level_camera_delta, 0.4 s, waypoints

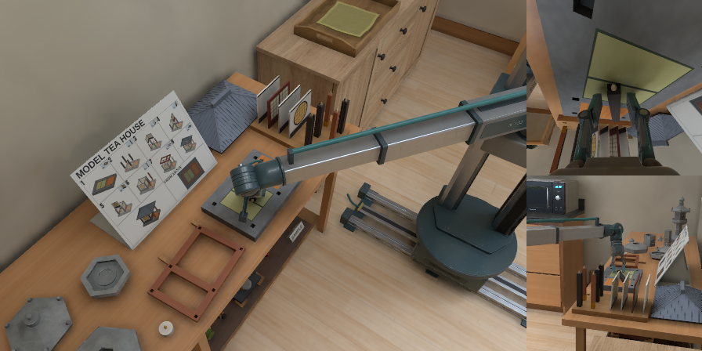R -35 1128 836, 8 88 48, -98 0 17, 40. Base. Camera 1182, 0 78 63, 100 0 0

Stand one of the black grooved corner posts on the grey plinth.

R498504492522500496500 B500500500
